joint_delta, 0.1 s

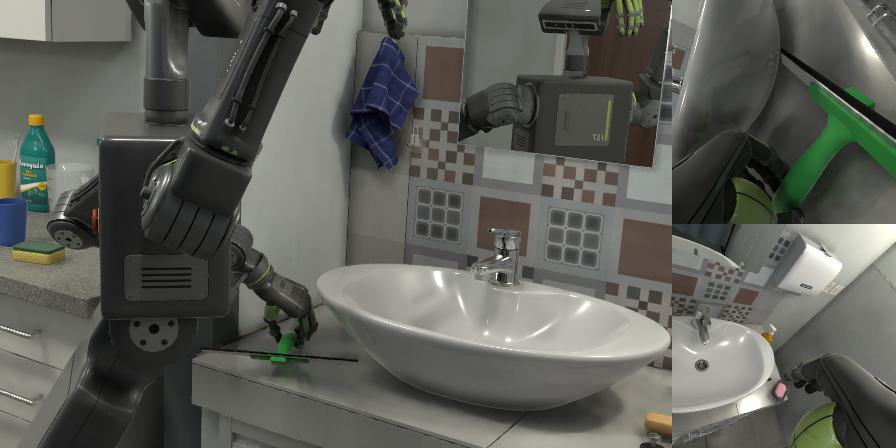R joints 157 7 -85 77 -62 104 -105, 292 47 625, 0 0 -100, 100 0 0, 96, tips 15 -12 123, 21 106 124, 4 106 125, -13 107 122, -28 104 102. L joints -51 43 18 139 16 -53 0, 267 368 35, 13 39 -91, -92 38 4, 20, tips 16 -28 124, 22 -63 125, 4 -64 125, -12 -57 121, -28 -60 109. Torso joints 473. Camera -35 -1349 658, 21 95 -22, 98 -21 4

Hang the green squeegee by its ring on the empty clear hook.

R500501500501500500500500 L478448490504441566488485t502473490i499515494m500510496r501502499l500500500
